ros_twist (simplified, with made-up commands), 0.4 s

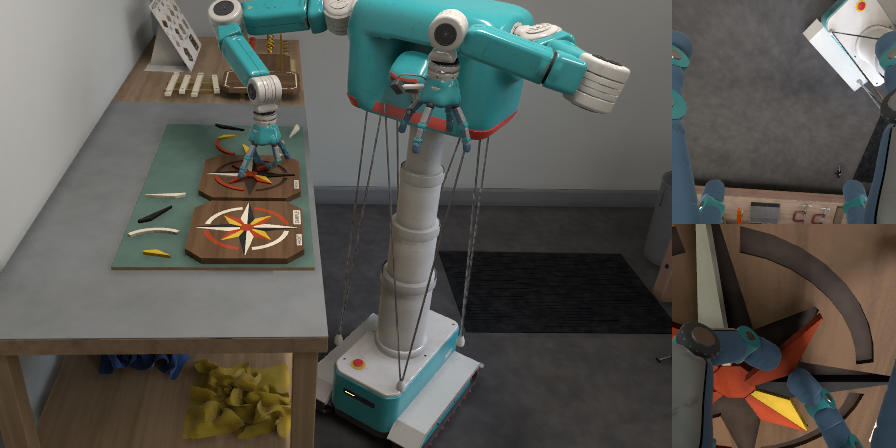R 321 -310 37, 0 0 -100, 10 99 0, 11, tips 0 -12 112, 85 0 117, 0 13 111, -86 0 117. L 405 207 293, 0 0 -100, 0 -100 0, 126, tips 0 73 123, 73 0 123, 0 -73 123, -73 0 123. Base. Camera 1548 732 793, -73 -47 -50, -57 82 5

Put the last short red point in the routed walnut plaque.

right_twist: {linear: {x: -0.003, y: -0.001, z: -0.001}, angular: {x: 0.00, y: 0.00, z: 0.01}}
right_gripper: {position: 0.000}
right_thumb: {thumb_x: 0.000, thumb_y: 0.000, thumb_z: 0.000}
right_index: {index_x: 0.000, index_y: 0.000, index_z: 0.000}
right_middle: {middle_x: 0.000, middle_y: 0.000, middle_z: 0.000}
right_ring: {ring_x: 0.000, ring_y: 0.000, ring_z: 0.000}
left_twist: {linear: {x: 0.000, y: 0.000, z: 0.000}, angular: {x: 0.00, y: 0.00, z: 0.00}}
left_gripper: {position: 0.126}
left_thumb: {thumb_x: 0.000, thumb_y: 0.000, thumb_z: 0.000}
left_index: {index_x: 0.000, index_y: 0.000, index_z: 0.000}
left_middle: {middle_x: 0.000, middle_y: 0.000, middle_z: 0.000}
left_ring: {ring_x: 0.000, ring_y: 0.000, ring_z: 0.000}
cmd_vel: {linear: {x: 0.000, y: 0.000}, angular: {z: 0.000}}
